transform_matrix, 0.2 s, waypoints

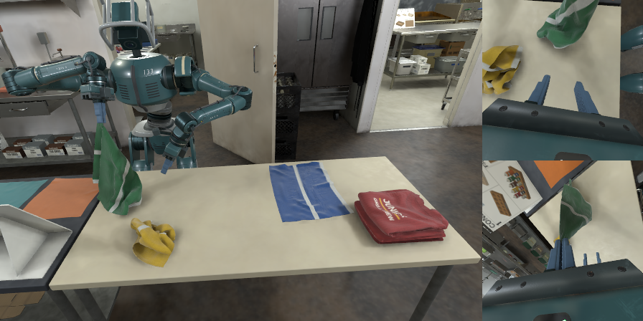R 404 -65 1142, 43 0 -90, -85 34 -41, 2. L 466 156 957, 0 -49 -87, -98 16 -8, 48. Base. Camera 1353 438 1524, -85 1 -53, 4 100 -5
right matrix: -0.310 -0.847 0.432 0.404 -0.939 0.344 0.002 -0.065 -0.150 -0.405 -0.902 1.142; gripper: 0.002
left matrix: -0.178 -0.984 -0.005 0.466 -0.857 0.158 -0.490 0.156 0.483 -0.083 -0.872 0.957; gripper: 0.048
base: 0.000 0.000 0.000

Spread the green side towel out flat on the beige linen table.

right matrix: -0.210 -0.832 0.513 0.419 -0.970 0.245 0.001 -0.055 -0.127 -0.497 -0.858 1.176; gripper: 0.004
left matrix: -0.136 -0.991 -0.009 0.461 -0.805 0.116 -0.582 0.159 0.577 -0.072 -0.813 0.956
